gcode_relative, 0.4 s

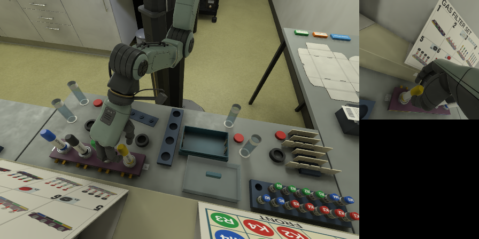R 298 -601 150, -3 -1 -100, 21 -98 1, 36, tips 20 29 148, 31 84 149, 8 84 150, -13 49 78. Base. Camera 572 -648 622, -38 43 -82, 73 68 2

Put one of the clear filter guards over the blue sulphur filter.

G91 G1 X-35.7 Y-5.5 Z43.1 A0.0 B-0.2 C0.2 S43.5
M100 (thumb) -0.1 -3.1 0.0
M100 (index) 0.0 3.5 0.0
M100 (middle) 0.0 3.4 0.0
